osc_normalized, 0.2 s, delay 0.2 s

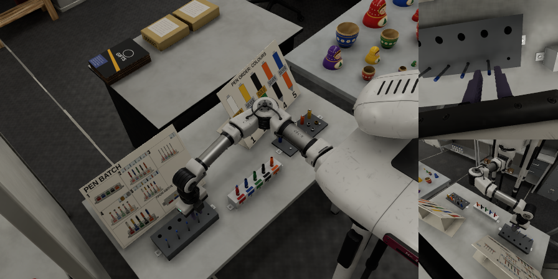R 616 337 108, 0 -1 -100, 8 -100 1, 23. Base. Camera -41 640 1362, 54 -35 -77, -66 -74 -13

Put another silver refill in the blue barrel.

[-0.004, 0.004, -0.001, 0.000, 0.000, 0.000, 1.00, 0.000, 0.000, 0.000]
